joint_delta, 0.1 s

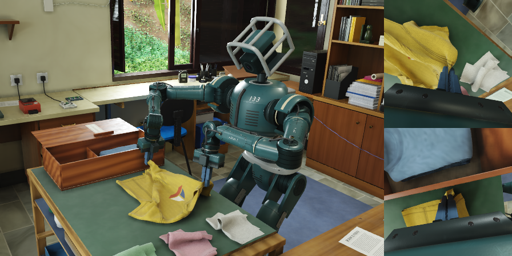R joints 90 41 -100 101 80 -92 -29, 464 -223 70, 2 -25 -97, -100 1 -2, 2. L joints 82 39 -84 117 75 -95 96, 419 135 107, 16 6 -99, -34 94 1, 3. Torso joints 345. Base. Camera 1235 1148 764, -56 -76 -32, -81 58 3

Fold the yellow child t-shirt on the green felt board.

R504502503502505495499503 L500500500501500499499499 B500500500
